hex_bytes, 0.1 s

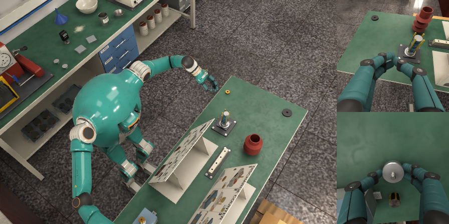R -260 1509 216, 6 100 -6, -68 0 -74, 42, tips 0 -30 145, 12 28 146, -12 30 146. L 167 1340 1078, 66 67 -34, -48 3 -88, 0, tips 0 6 145, 12 -4 146, -12 -4 146. Base. Camera 1531, -7 82 57, 100 8 0

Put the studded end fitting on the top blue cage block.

80180675A800800800C89800800800800800800800800800800800800800800800FFF800800800800800800800800800800800800
